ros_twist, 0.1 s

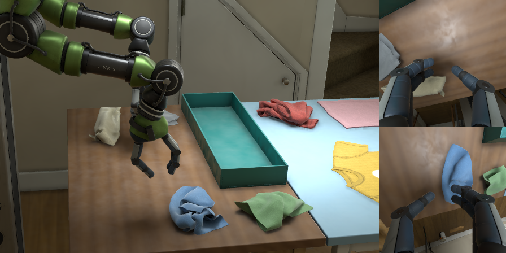R 314 -272 123, 25 0 -97, 97 0 25, 32, tips 0 -25 145, 12 24 147, -12 24 147. L 313 108 123, 10 0 -99, -42 -91 -5, 34, tips 0 26 145, 12 -25 147, -12 -25 147. Base. Camera 127 -1543 788, 18 90 -39, 98 -18 4

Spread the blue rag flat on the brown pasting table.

right_twist: {linear: {x: 0.059, y: -0.048, z: -0.004}, angular: {x: 0.00, y: 0.00, z: -0.26}}
right_gripper: {position: 0.032}
right_thumb: {thumb_x: 0.000, thumb_y: 0.000, thumb_z: 0.000}
right_index: {index_x: 0.000, index_y: 0.000, index_z: 0.000}
right_middle: {middle_x: 0.000, middle_y: 0.000, middle_z: 0.000}
left_twist: {linear: {x: 0.000, y: 0.000, z: 0.000}, angular: {x: 0.00, y: 0.00, z: 0.00}}
left_gripper: {position: 0.034}
left_thumb: {thumb_x: 0.000, thumb_y: 0.000, thumb_z: 0.000}
left_index: {index_x: 0.000, index_y: 0.000, index_z: 0.000}
left_middle: {middle_x: 0.000, middle_y: 0.000, middle_z: 0.000}
cmd_vel: {linear: {x: 0.000, y: 0.000}, angular: {z: 0.00}}
